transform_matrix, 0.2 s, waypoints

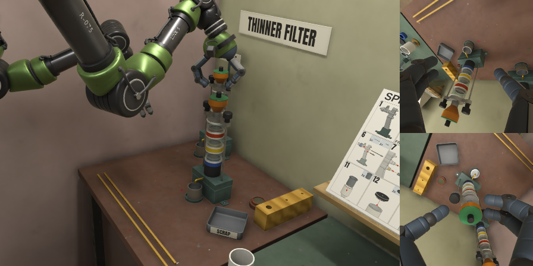R 577 -70 390, -1 0 -100, -65 76 0, 49, tips 0 -34 131, 12 33 132, -12 33 132. L 445 101 288, 22 -40 -89, 47 84 -26, 90, tips 0 54 146, 12 -53 147, -12 -53 147. Base. Camera -16 -846 695, 52 74 -42, 83 -55 5
right matrix: -0.762 -0.647 -0.007 0.577 -0.647 0.762 0.000 -0.070 0.005 0.005 -1.000 0.390; gripper: 0.049; thumb: 0.000 -0.034 0.131; index: 0.012 0.033 0.132; middle: -0.012 0.033 0.132
left matrix: -0.852 0.473 0.225 0.445 0.361 0.842 -0.401 0.101 -0.379 -0.260 -0.888 0.288; gripper: 0.090; thumb: 0.000 0.054 0.146; index: 0.012 -0.053 0.147; middle: -0.012 -0.053 0.147
base: 0.000 0.000 0.000

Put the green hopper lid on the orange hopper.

right matrix: -0.763 -0.647 -0.002 0.532 -0.647 0.763 -0.001 -0.115 0.002 0.001 -1.000 0.390; gripper: 0.050; thumb: 0.000 -0.034 0.130
left matrix: -0.852 0.472 0.224 0.444 0.361 0.842 -0.400 0.100 -0.378 -0.260 -0.889 0.288
